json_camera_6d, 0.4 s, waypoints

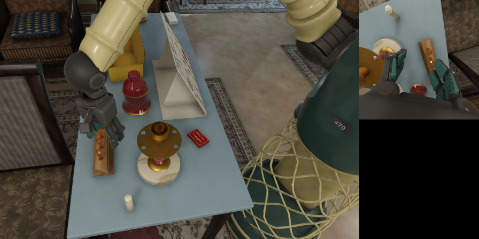R -214 44 674, -7 63 77, -91 -35 20, 68. Base. Camera 747, 7 -65 -76
{"arm": {"position": [-0.214, 0.044, 0.674], "rotation": [-0.401, 0.693, -0.599, -0.913, -0.354, 0.202], "gripper": 0.068}, "base": [0.000, 0.000, 0.000]}

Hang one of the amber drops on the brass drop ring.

{"arm": {"position": [-0.251, 0.068, 0.701], "rotation": [0.078, 0.774, -0.629, -0.993, 0.008, -0.114], "gripper": 0.068}, "base": [0.000, 0.000, 0.000]}
